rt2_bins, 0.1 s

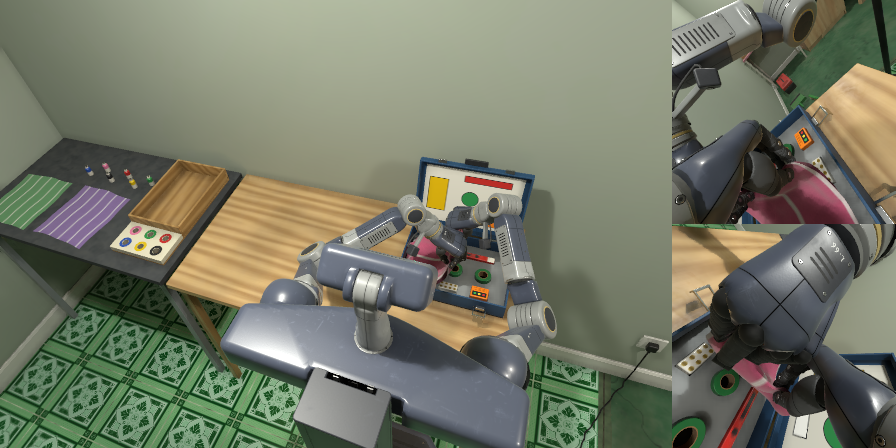R 621 -63 144, 28 -3 -96, -1 100 -3, 0, tips 15 36 125, 22 51 126, 8 50 125, -10 43 56, -22 42 51. L 513 -63 145, 14 -3 -99, -1 100 -3, 0, tips 13 -35 124, 24 -48 125, 4 -50 125, -10 -43 56, -22 -42 51. Base. Camera -332 -156 1250, 59 32 -74, 37 -92 -10

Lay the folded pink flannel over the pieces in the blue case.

0 128 117 118 124 128 128 255 128 128 128 128 128 128 128 128 128 128 128 128 128 128 128 128 117 118 125 129 128 255 128 128 128 128 128 128 128 128 128 128 128 128 128 128 128 128 128 128
